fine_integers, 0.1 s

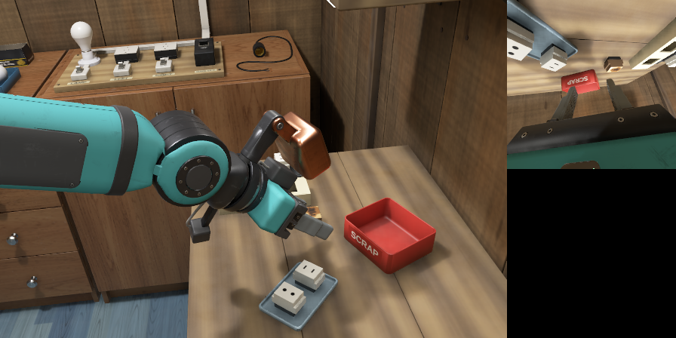R 550 -184 874, 68 -25 -69, 35 94 0, 55. Camera 137 -481 1290, 60 58 -55, 66 -75 -6
54984,-18354,87428,4192,22975,-1770,5471

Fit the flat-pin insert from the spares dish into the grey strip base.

53106,-19595,87676,2721,23168,-1136,5471
